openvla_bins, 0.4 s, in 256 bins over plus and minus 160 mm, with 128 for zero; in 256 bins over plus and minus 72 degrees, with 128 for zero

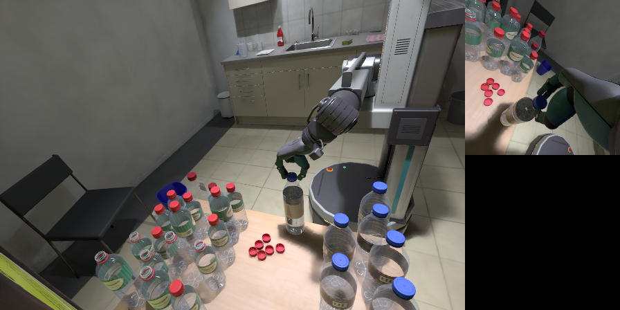R 178 62 657, 20 81 54, -79 -20 58, 29, tips 11 25 121, 23 69 123, 6 70 123, -8 30 74, -18 31 66. Camera 1409, -20 -82 -54

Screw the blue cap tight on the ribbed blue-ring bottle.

124 103 114 125 127 130 118 130 124 129 128 132 128 128 133 128 128 128 131 127 129 130
